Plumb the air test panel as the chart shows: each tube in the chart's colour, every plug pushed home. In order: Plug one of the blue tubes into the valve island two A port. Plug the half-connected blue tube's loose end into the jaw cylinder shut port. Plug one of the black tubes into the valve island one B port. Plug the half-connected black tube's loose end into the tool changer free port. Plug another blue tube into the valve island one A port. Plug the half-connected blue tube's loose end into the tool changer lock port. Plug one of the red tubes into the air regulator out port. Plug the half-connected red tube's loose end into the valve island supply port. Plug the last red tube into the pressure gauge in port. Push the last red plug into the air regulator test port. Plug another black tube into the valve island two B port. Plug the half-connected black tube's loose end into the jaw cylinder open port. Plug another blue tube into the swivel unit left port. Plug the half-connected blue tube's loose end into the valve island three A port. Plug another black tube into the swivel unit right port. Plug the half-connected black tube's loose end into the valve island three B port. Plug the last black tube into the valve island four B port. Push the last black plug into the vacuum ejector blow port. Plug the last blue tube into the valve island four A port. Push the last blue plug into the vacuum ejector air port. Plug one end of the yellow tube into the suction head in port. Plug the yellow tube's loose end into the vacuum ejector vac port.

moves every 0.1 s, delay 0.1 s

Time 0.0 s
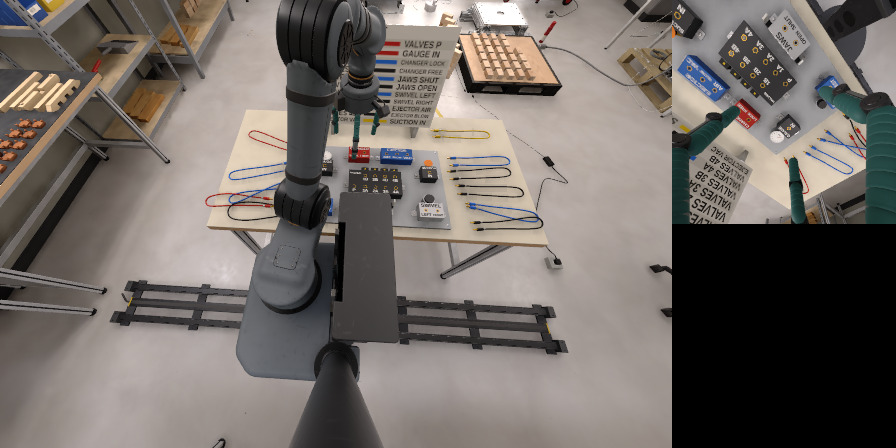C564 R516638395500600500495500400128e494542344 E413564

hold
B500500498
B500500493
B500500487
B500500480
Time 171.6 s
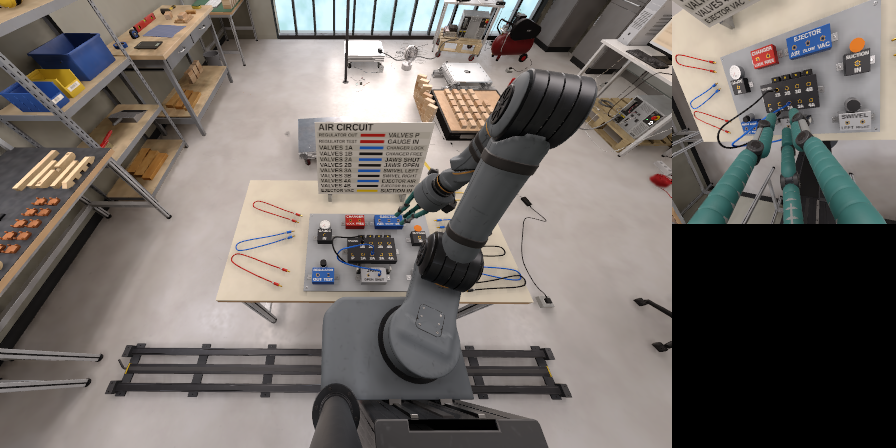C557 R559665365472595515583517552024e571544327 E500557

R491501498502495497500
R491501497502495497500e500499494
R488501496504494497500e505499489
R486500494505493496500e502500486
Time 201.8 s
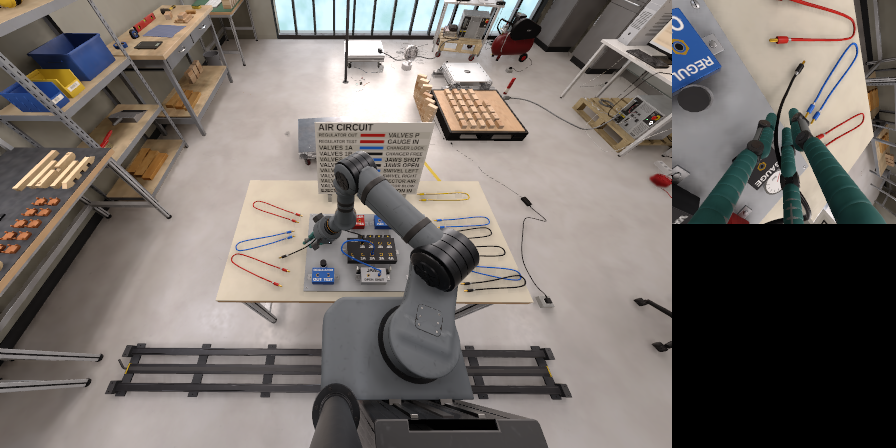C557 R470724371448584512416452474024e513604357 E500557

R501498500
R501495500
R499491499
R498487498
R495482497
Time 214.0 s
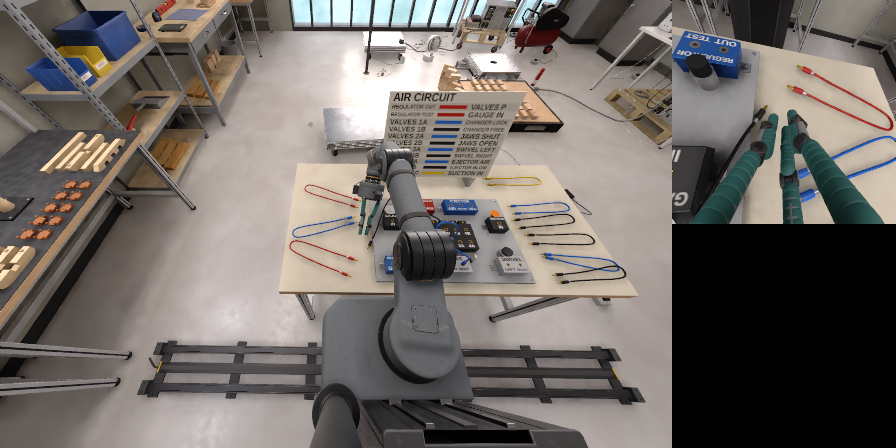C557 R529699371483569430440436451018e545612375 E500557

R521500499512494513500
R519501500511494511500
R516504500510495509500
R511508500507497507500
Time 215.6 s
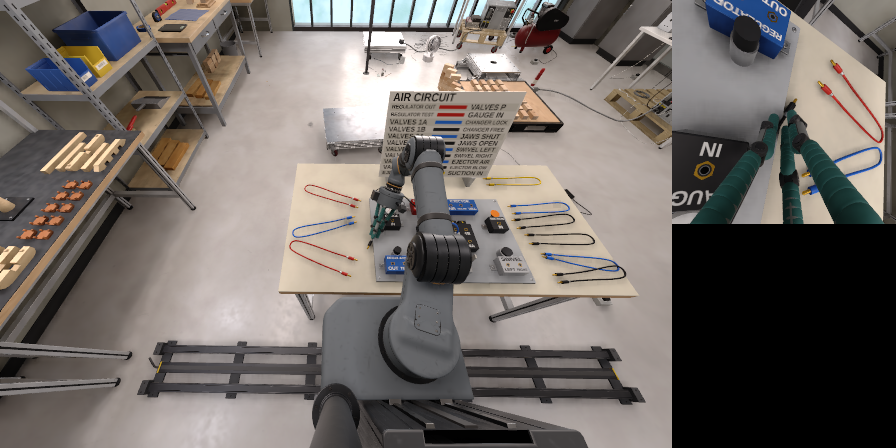C557 R541705371471579446463439430011e560602373 E500557

hold
hold
hold
hold
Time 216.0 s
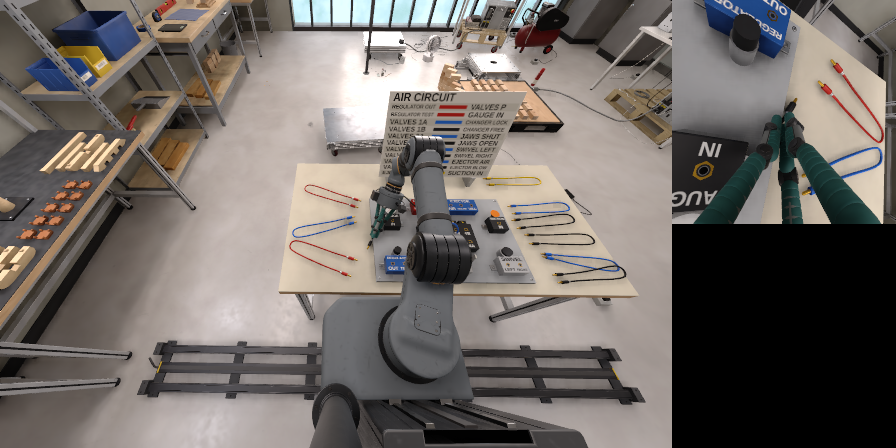C557 R541706371471579446463439430007e560602373 E500557

hold
hold
hold
hold
hold
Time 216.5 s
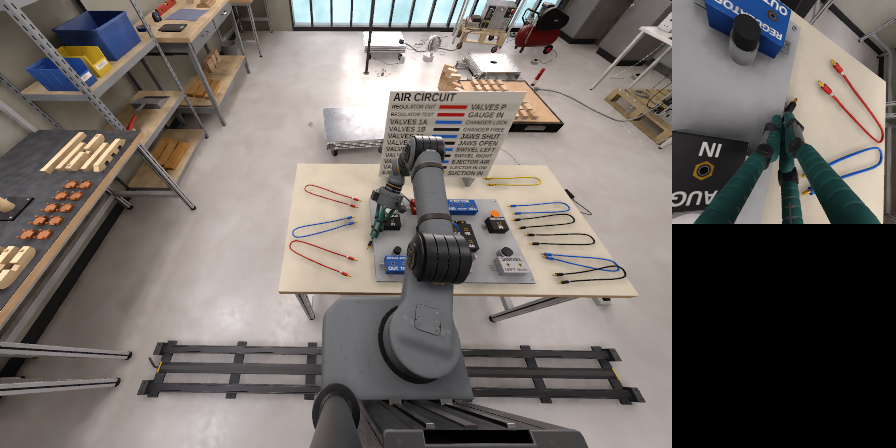C557 R541706371471579446463439430006e560602373 E500557

hold
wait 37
R500497500
R500493500
R500486499
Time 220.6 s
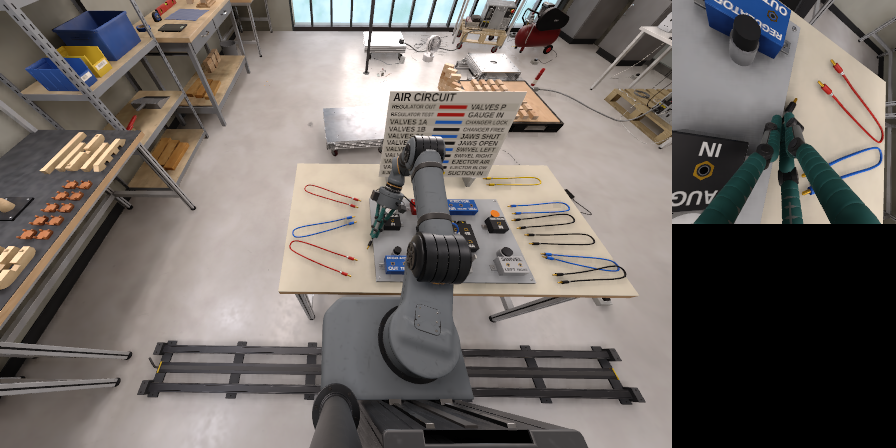C557 R541705371471579446463439430006e560601373 E500557

R499480498
R499477498
R499478499
R500483500
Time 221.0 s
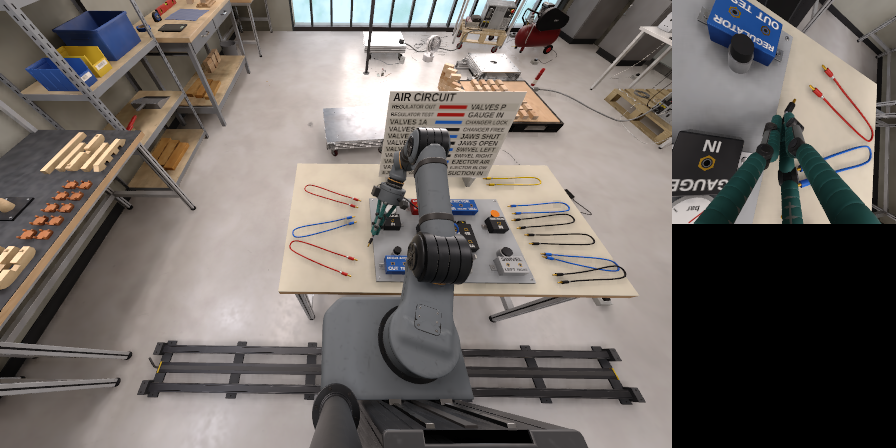C557 R540696370471579446462439430006e560592371 E500557

R500488500
hold
hold
R500500500
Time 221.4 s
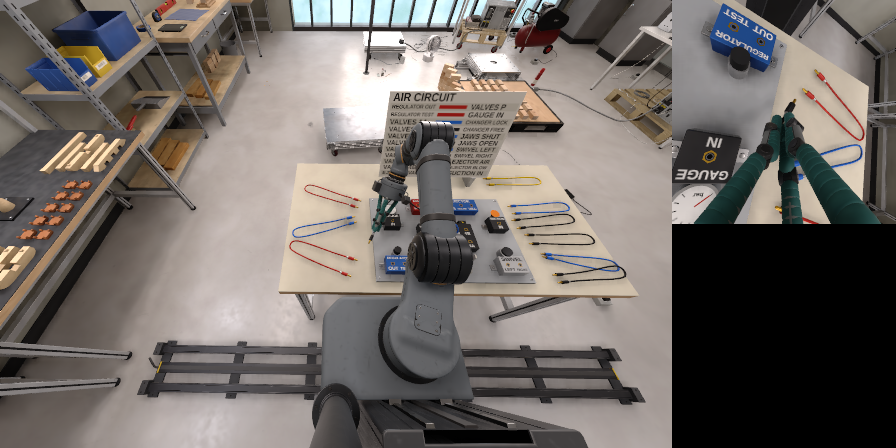C557 R540692370471579446463439430006e560590371 E500557

hold
hold
hold
hold
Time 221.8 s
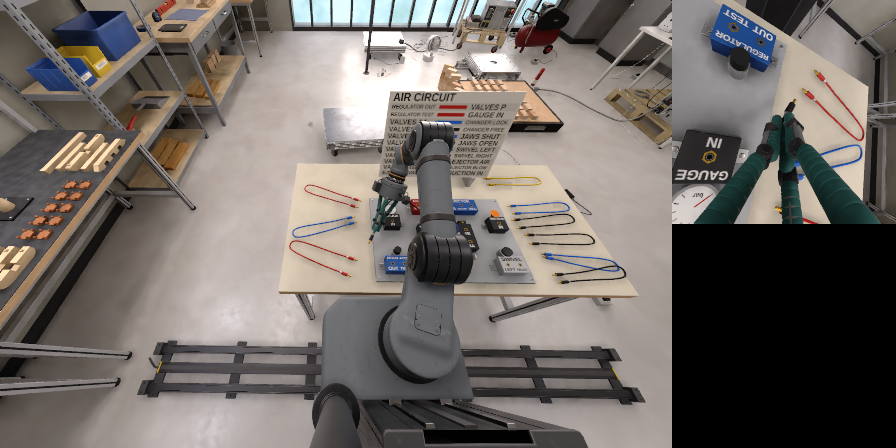C557 R540692370471579446463439430006e560590371 E500557

R500495500
R500489500
R500480500
R500472500
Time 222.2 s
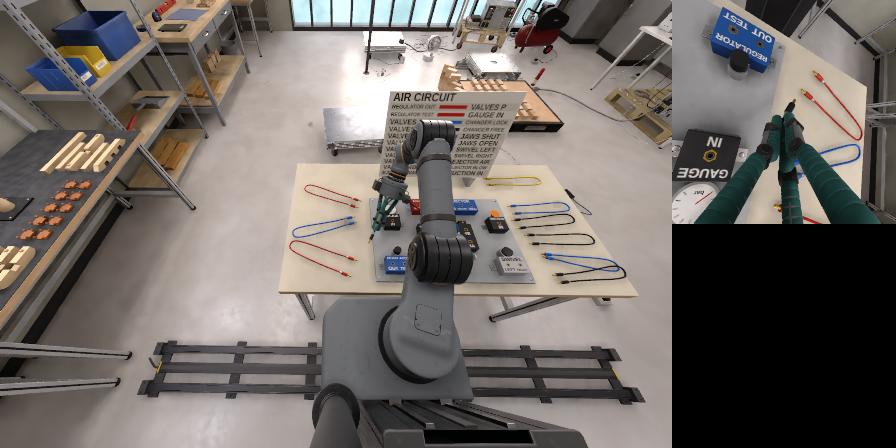C557 R540689370471579446463439430006e560586369 E500557

R500464500
R500459500
R500457499
R500458499
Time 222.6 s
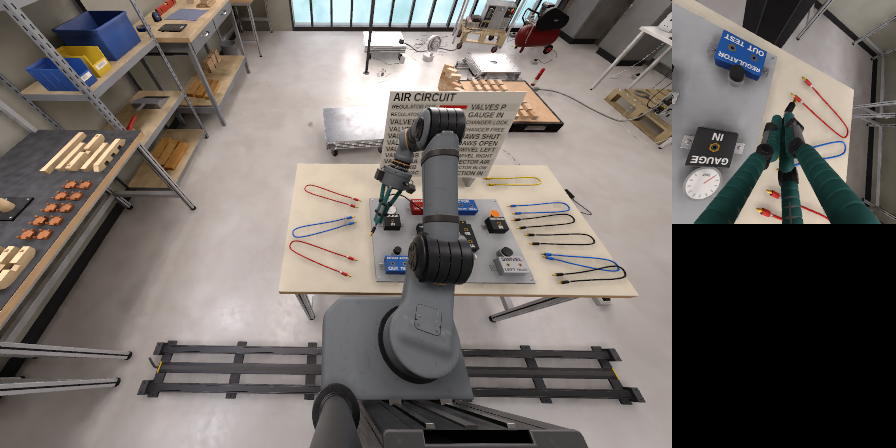C557 R540672370471579447462439430006e560574364 E500557

R503463501499501498500
R506470504500503496500
R510480506502506493500
R514488508503508491500
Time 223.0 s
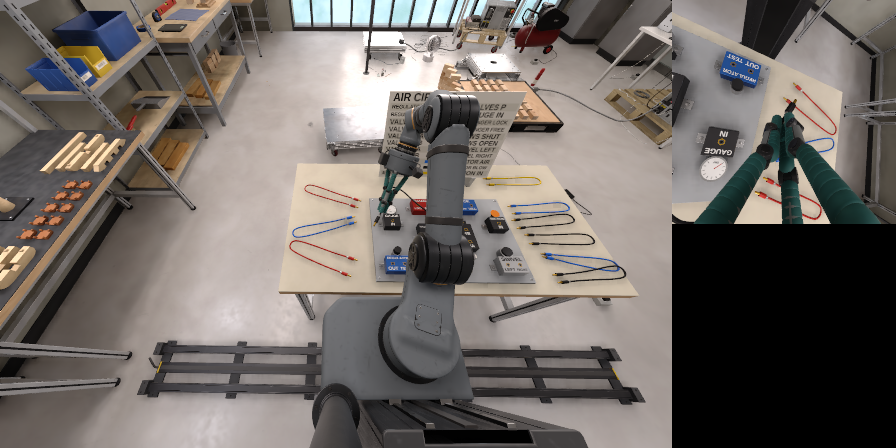C557 R542658371472581448459441431006e560568360 E500557

R518494510504509489500
R520498512505511487500
R520500512505511486500
R520500512505511487500
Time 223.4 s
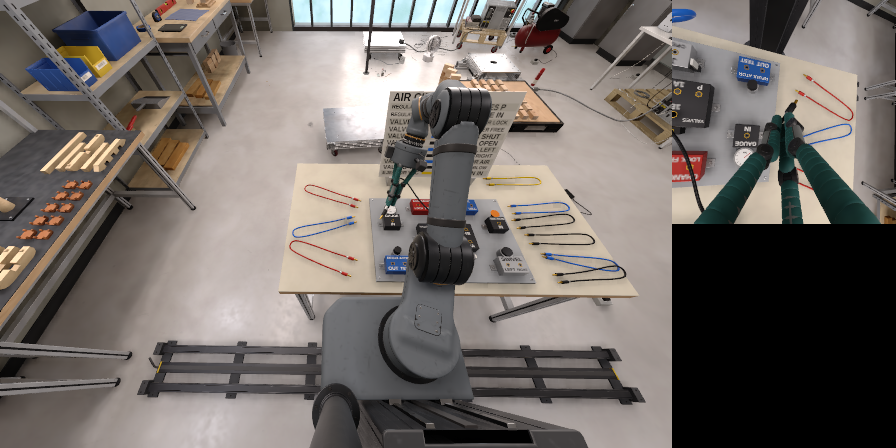C557 R550655376480589458438456435006e561562355 E500557

R520501512505511487500
R521501512505511487500
R520500513506511487500
R520500513506511486500
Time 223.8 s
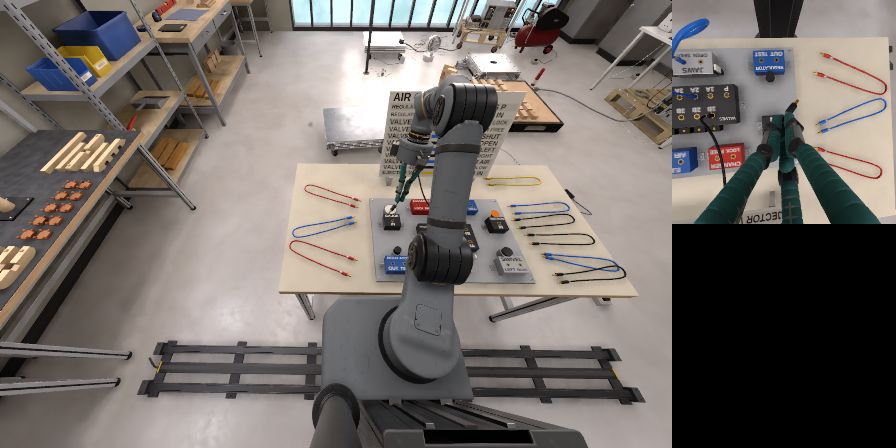C557 R558655380490593466423471443006e561560353 E500557

R520501512505511486500
R520501512505511487500
R520501513505511487500
R521501513505511487500
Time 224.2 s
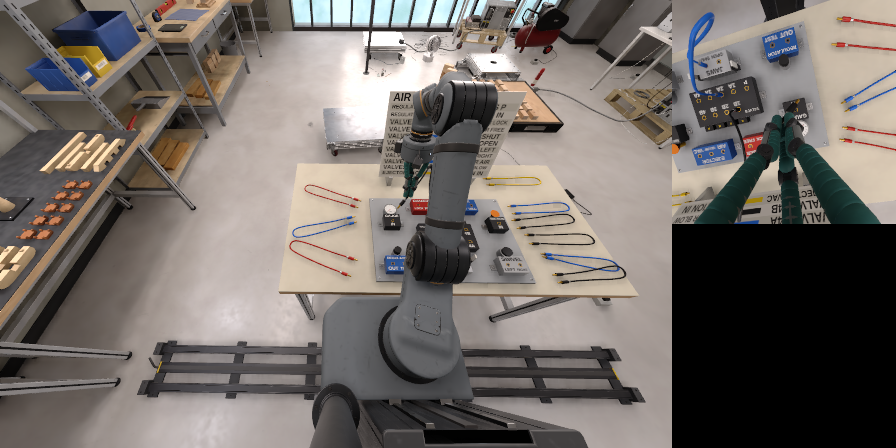C557 R568656387506597475409495458006e559559352 E500557

R521501513506511486500
R520501513506511486500
R520501513505510487500
R520501513505510487500
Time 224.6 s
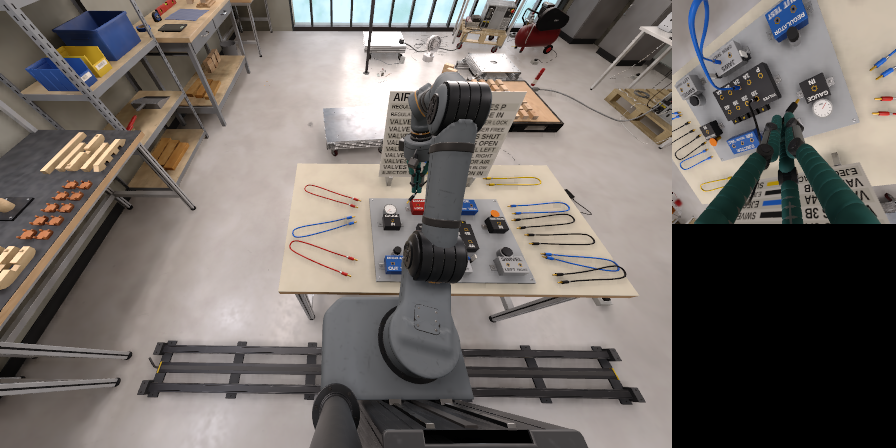C557 R576656392520596480405514473006e557560353 E500557

R521501513506511486500
R521501514506511486500
R520501514505511487500
R520501514505511487500
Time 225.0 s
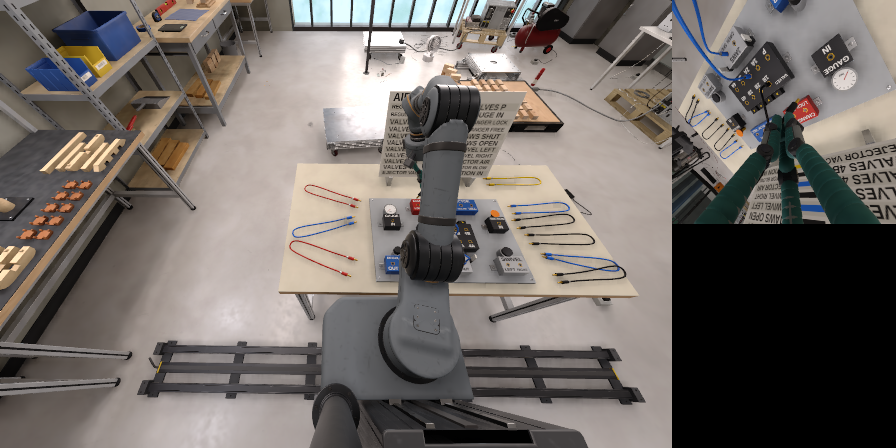C557 R585657397536592483407535491006e555563357 E500557

R521502513506511486500
R521502513506511486500
R520503513505510487500
R519506512504509488500
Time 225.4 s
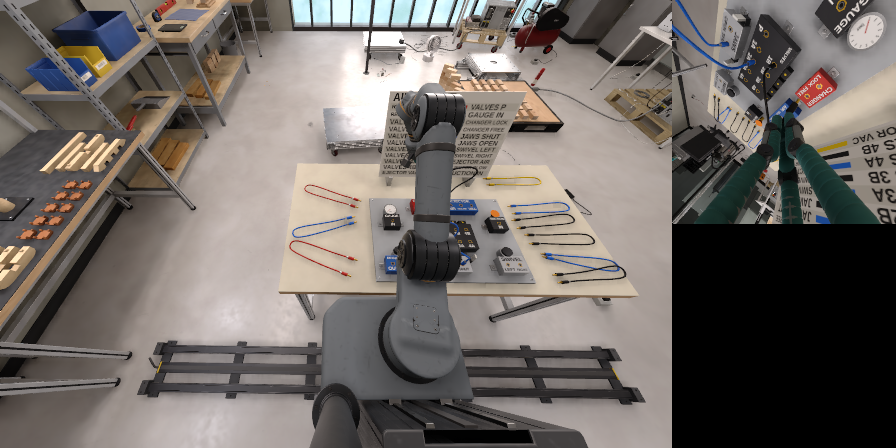C557 R593657403550585482415552510006e554570363 E500557

R515514510504507490500
R510521508503505493500
R506527505502503496500
R503531502
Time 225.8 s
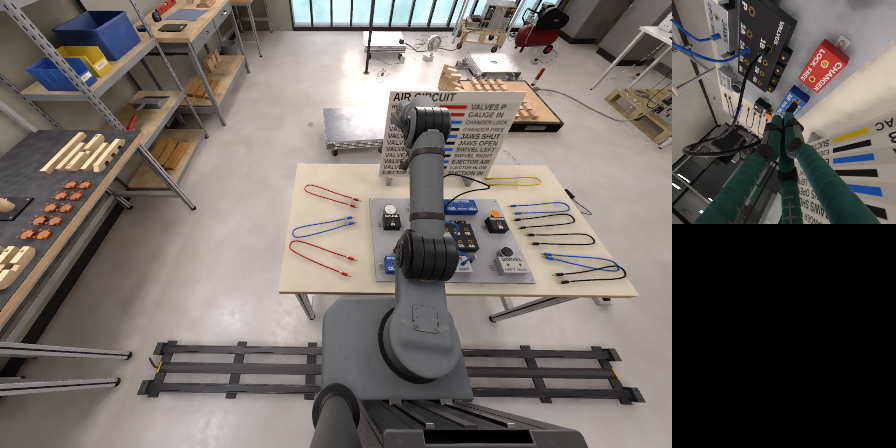C557 R600665408560577479426564523006e553584370 E500557

R501529501
R500524500
R500516500
R500510500
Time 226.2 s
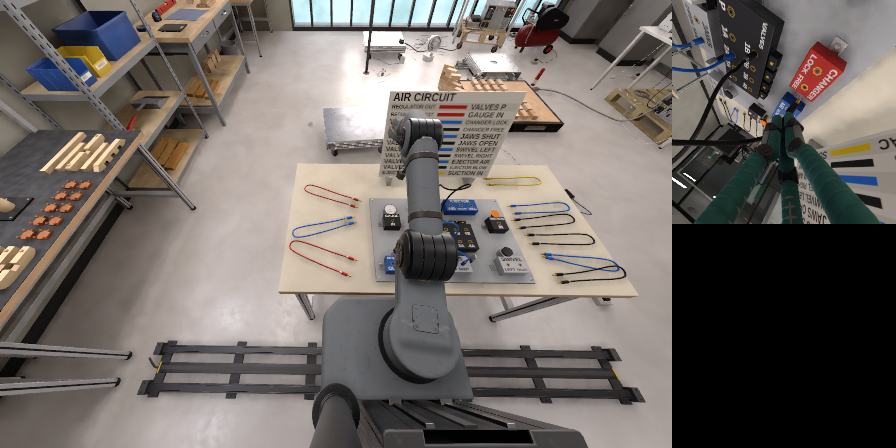C557 R601675408561577480427564524006e553589372 E500557

hold
hold
hold
hold
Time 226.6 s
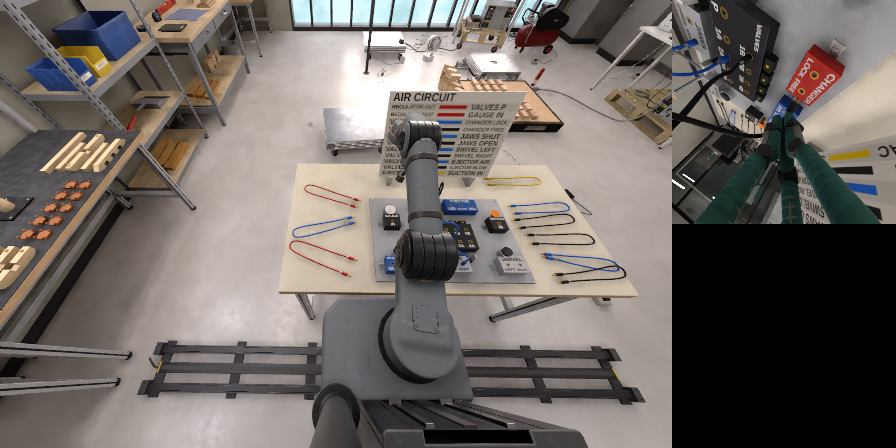C557 R601678408561577480427564524006e554591372 E500557

hold
hold
hold
hold
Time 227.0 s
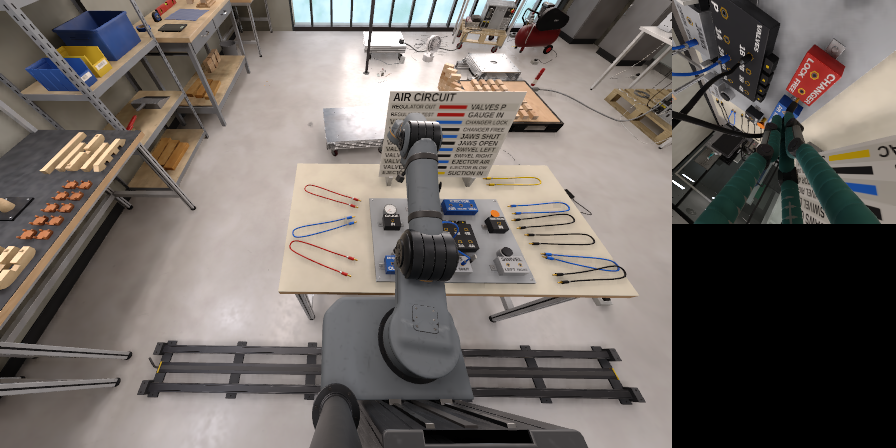C557 R601678408560577480427564524006e554591372 E500557

hold
hold
hold
hold
